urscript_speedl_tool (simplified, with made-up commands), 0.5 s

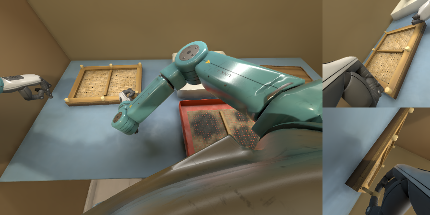R -114 447 375, 49 35 80, -86 5 50, 5, tips 18 32 106, 18 59 108, 6 45 63. L -467 396 311, 4 100 8, -41 8 -91, 0, tips 21 -44 80, 17 -46 124, 6 -44 75. Base. Head -26 57. Camera 514, 0 84 54, 100 0 0

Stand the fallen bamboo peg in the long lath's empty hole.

right: speedl(in_tool([0.018, 0.000, 0.008, 0.00, 0.00, 0.00]), a=5)
right: rq_move(255)
right: set_thumb([0.000, 0.000, 0.000])
right: set_index([0.000, 0.000, 0.000])
right: set_middle([0.000, 0.000, 0.000])
left: speedl(in_tool([0.000, 0.000, 0.000, 0.00, 0.00, 0.00]), a=5)
left: rq_move(255)
left: set_thumb([0.000, 0.000, 0.000])
left: set_index([0.000, 0.000, 0.000])
left: set_middle([0.000, 0.000, 0.000])
set_base([0.000, 0.000, 0.000])
set_head([0.00, 0.00])
